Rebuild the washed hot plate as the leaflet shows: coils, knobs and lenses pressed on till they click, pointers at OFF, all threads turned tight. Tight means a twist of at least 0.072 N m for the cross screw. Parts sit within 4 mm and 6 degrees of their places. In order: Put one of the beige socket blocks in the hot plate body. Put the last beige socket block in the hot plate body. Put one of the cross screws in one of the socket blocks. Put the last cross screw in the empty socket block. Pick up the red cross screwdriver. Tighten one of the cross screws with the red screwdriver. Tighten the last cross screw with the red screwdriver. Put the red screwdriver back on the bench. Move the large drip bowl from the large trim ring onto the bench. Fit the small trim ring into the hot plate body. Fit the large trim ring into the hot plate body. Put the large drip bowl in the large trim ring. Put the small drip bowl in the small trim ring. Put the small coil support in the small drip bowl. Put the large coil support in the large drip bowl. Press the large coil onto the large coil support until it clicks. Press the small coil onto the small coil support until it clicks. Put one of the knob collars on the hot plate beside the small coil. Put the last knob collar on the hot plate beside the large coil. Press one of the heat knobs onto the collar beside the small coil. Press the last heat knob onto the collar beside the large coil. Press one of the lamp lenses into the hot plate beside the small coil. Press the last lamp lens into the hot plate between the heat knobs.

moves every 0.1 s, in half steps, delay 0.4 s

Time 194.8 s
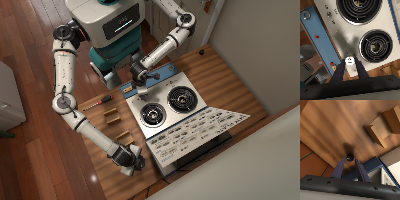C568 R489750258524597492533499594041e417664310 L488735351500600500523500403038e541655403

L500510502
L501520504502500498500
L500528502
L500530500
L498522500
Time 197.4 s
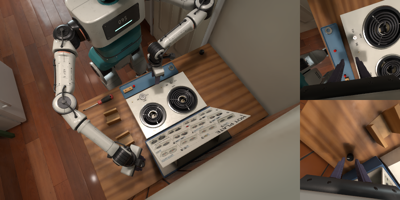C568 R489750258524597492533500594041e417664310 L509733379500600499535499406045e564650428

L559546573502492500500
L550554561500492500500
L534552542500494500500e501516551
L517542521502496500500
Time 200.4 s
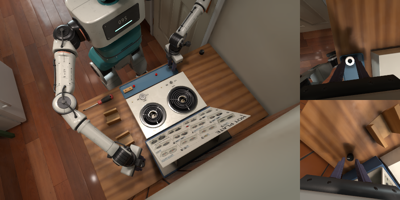C568 R489750258524597492533500594041e417664310 L535756412500600500548500412039e575660469

L492452414e491472422
L490466408e487478419
L490478408e484488424
L492488414e481494430
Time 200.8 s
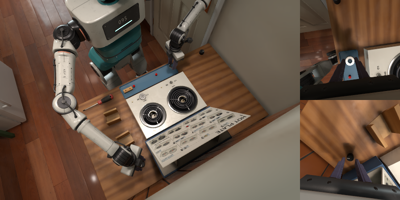C568 R489750258524597492533500594041e417664310 L535743406500600500548500412039e575654465

L494500434
L497508458
L500508480
hold
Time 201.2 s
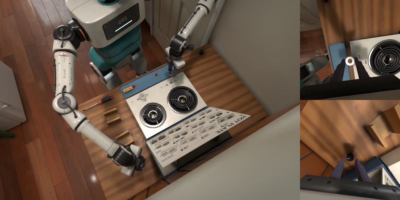C568 R489750258524597492533500594041e417665310 L533734386500600501548501412039e572650447

hold
L500500500
hold
hold
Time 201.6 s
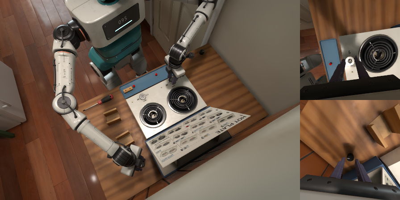C568 R489750258524597492533500594041e417664310 L532735376500600501548501412039e570651438

R500510500500498500500 L498510500
R500520500 L498520500500500498500
R500530500500498500500 L500528500
R500532500 L500528500
R500522500 L500520500
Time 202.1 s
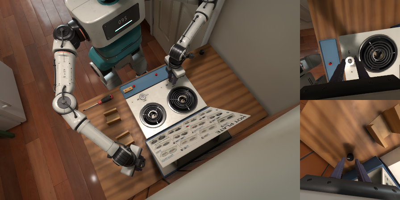C568 R489750258524597492533500595041e417664310 L532735376500600500548500412039e570651438

R500508500 L500510500
hold
R498502500500500500460 L500502500500500500510
L500502500500500500506
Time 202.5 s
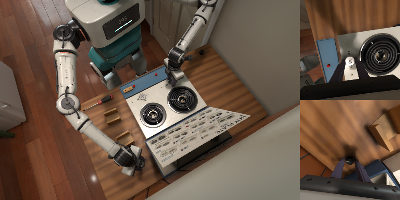C568 R489757258524597492531500595041e419668311 L532741376501600500548500412039e569654437

R500500500
hold
hold
hold
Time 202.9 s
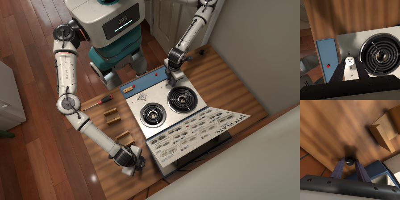C568 R489757258524597492531500595041e419668311 L532741376501600500548500412042e569654437

R500496500 L500498500
R500472500 L500488500
R500444500 L503478503500498500500
R499424506500496500500 L514472519500490500500
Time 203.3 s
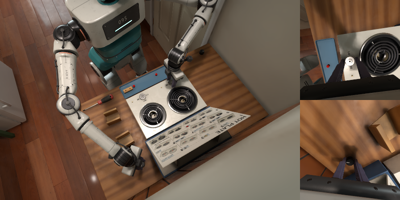C568 R489757258524597492531500595032e419668311 L532742376501600500548500412045e569654437

R499416516500490502500e478448494 L530472536500480500500
R502412536500486502500 L551484556500474500500
R500416557500482502500 L565496572500474502497e525496595
R500430578500478502500 L568506577500474502500e520498602
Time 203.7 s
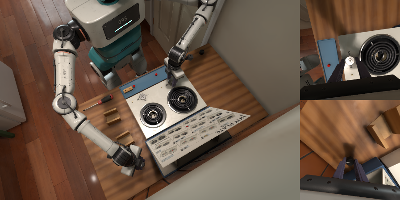C568 R489748258525597492531500595032e417665310 L532738376501600500550500413045e569653438

R501446592502478502500 L568512577500474500497e511502600
R499466600502476502500 L568518579502476500500e503508598
R500478604502476502500e468494503 L568518577502476500500e496508593
R501488608502476502500e476488503 L566516576500476500500
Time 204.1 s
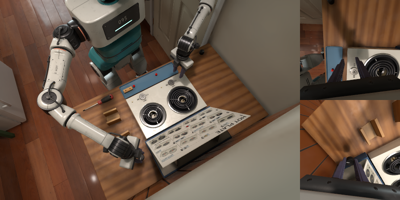C568 R489730268524597494520501598032e410654309 L544736390500600500565500424045e574651454

R503494610502476502500 L568518577500478498500
R501506610502478502500 L568524579502478500500
R501506608502478500500 L567522575502476500500
R501512608502476500500 L567524575502476500500
